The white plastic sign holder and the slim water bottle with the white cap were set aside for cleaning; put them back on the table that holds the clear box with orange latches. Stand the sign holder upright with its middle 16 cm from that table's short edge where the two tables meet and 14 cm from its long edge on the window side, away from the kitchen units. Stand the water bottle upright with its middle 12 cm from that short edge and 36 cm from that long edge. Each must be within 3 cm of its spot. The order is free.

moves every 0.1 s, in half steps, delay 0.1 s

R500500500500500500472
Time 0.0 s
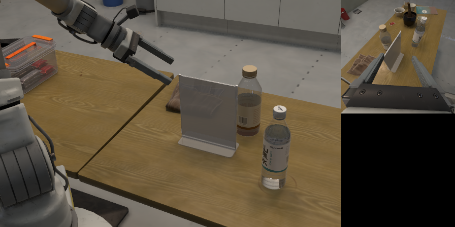C534 R488639496579561500492510401080e406547436

R508500506500506506500
R523500514499516513500
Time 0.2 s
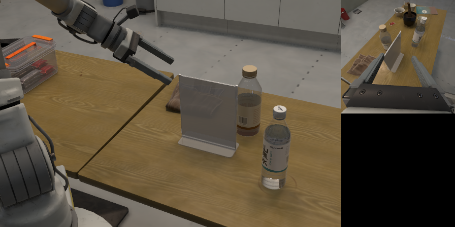C534 R488639496579561500492510401072e406547436

R536502523500524521500
R536502525499528525500
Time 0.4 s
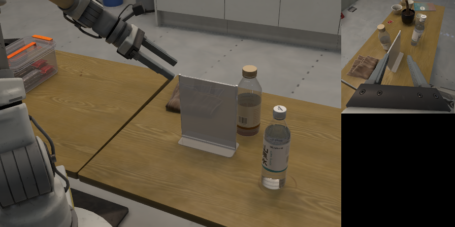C534 R490639498575565494485509402052e408548438

R537502527499530527500
R537502527499530527500e574526544
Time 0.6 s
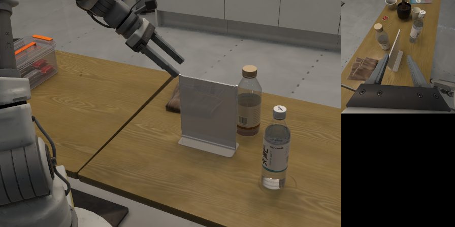C534 R494639500568572487474507404052e413550443

R534502526501528525500e582526535
R533500522500526523500e579526530
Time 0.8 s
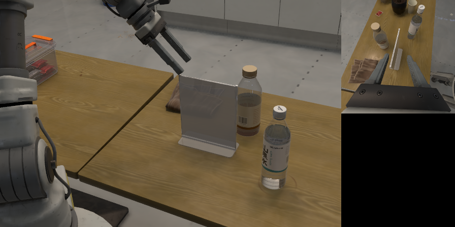C534 R497639503560578480464503407052e420553448

R521500517500518515500e554522522
R513500509e526512511
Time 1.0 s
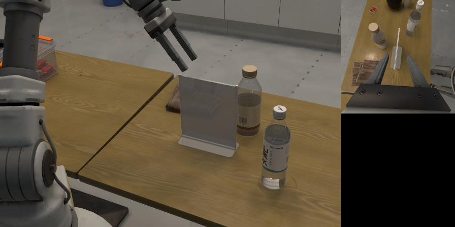C534 R500639505552582475456500410052e428556451

hold
hold
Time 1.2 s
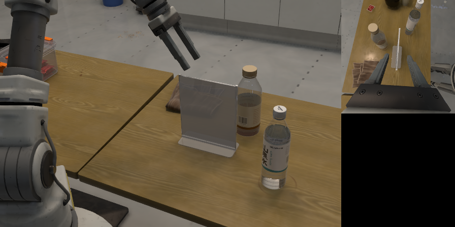C534 R501639506550582474454500411052e431557452

hold
R511518495
R526538489e527506501
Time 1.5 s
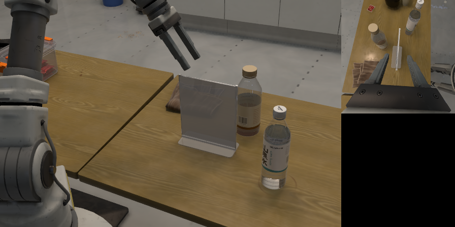C534 R501639506550582474454500411052e431557452

R540560481e550508501
R546570477e560512498
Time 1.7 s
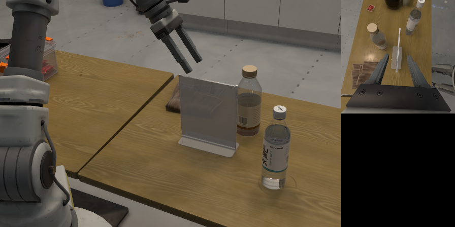C534 R503642505550582474454500411052e433558453

R542568478e549516503
R534560482e531516508
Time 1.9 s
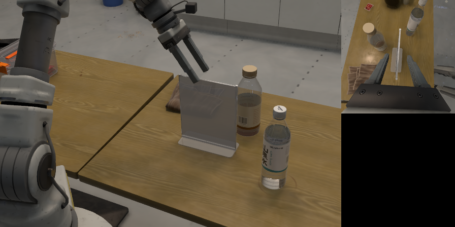C534 R508649503550582474454500411052e439559453

R525542487e517512510
R518532491e510510507
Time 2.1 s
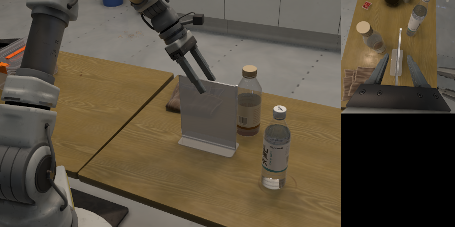C534 R512655501550582474454500411052e442561453

R509516495e505506503
Re500502500
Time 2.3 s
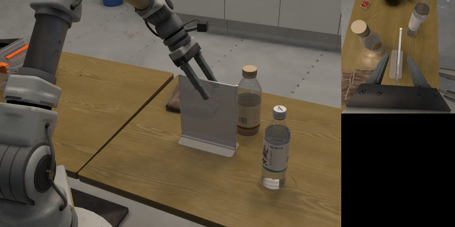C534 R514659500550582474454500411052e444562454

hold
hold
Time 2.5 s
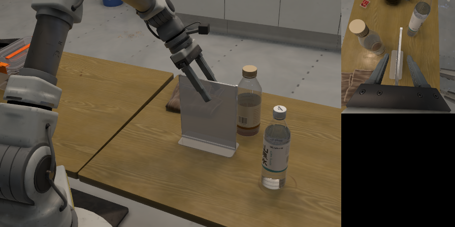C534 R514660500551582474454500411052e444562454

hold
R500500500500500500460
R500500500500500500460
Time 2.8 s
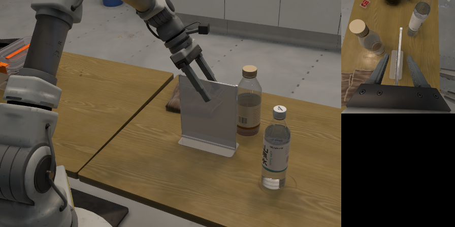C534 R514660500551582474454500411052e444562454

R500500500500500500460
R500500500500500500472
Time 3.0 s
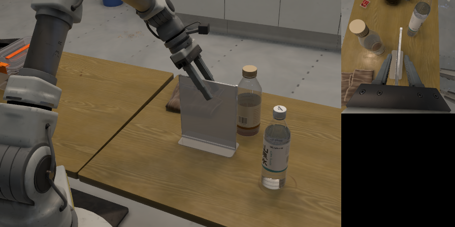C534 R514660500551582474454500411028e444562454

hold
hold
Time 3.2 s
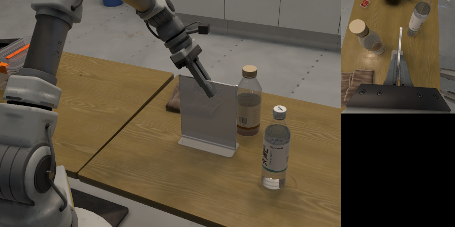C534 R514660500551582474454500411004e444562454

R500492500
R500480500
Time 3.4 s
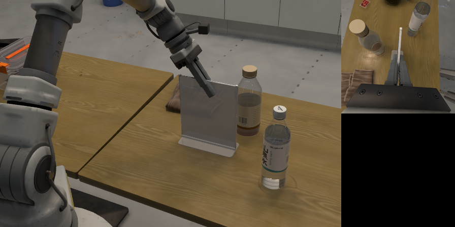C534 R514660500551582474454500411004e444562454

R500460500
R500446500
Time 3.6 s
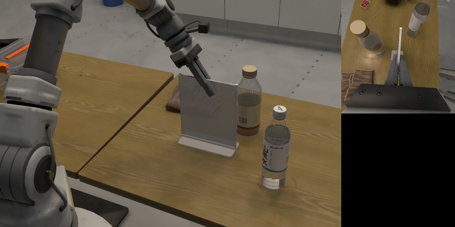C534 R514658500551582474454500411004e444562454

R500448500
R500470500
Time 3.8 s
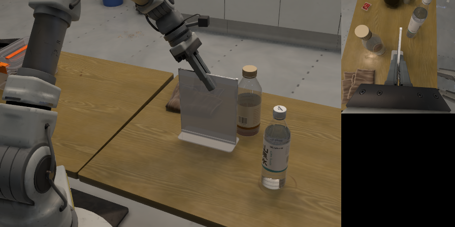C534 R514653500550582474454500411004e443560452

hold
hold
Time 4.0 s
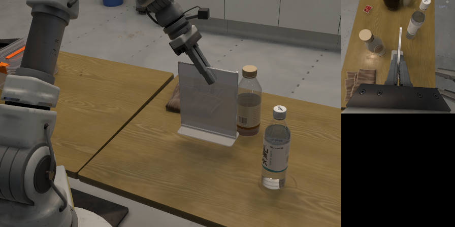C534 R514650500550582474454500411004e443558450

R481498505500496500500
R457498510500494500500
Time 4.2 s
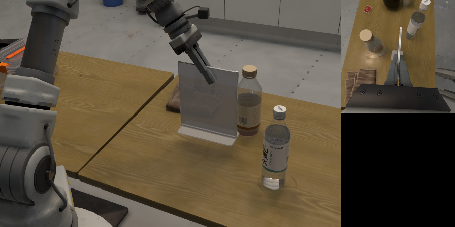C534 R514649500550582474454500411004e443558450

R432498517500488500500
R420498520500482500500
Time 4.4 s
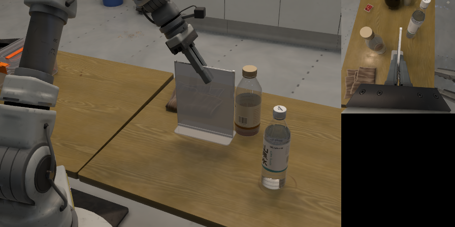C534 R510649501551582475456500410004e441557450

R404496522501476502500
R393496526499472502500
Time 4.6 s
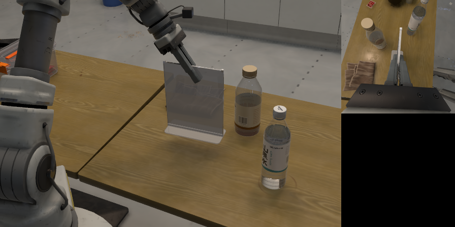C534 R503649502553582478461500408004e438555449

R387496527498470501500
R386498530500470500500e450482483
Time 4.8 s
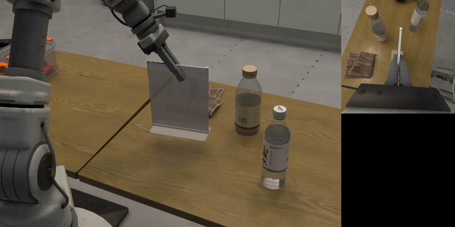C534 R492649505554583483470500405004e433553446

R385498528500470500500
R385498528501470502500
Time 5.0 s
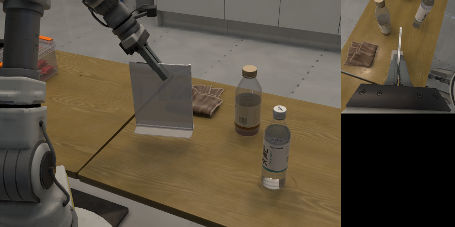C534 R481649508556582489481500402004e429551444

R383498528501470502500
R385496528500470500500
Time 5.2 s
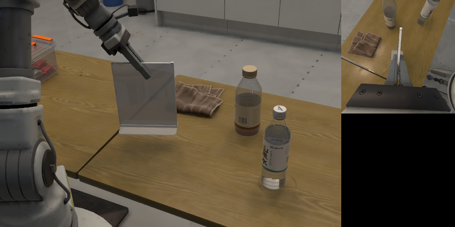C534 R469649510556582495491500400004e424550443

R383496528500470500500
R384496530500470500500
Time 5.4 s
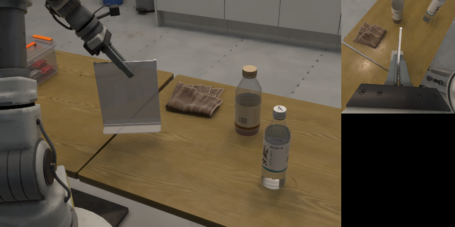C534 R458648513557583501501500400004e421549441

R386496530501470502500
R386498530500470500500
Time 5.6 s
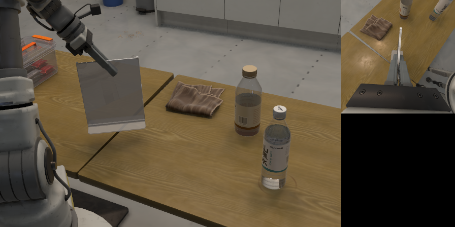C534 R447648516556582507512500401004e418548441

R383496528500470500500
R383498528500470500500e461508502
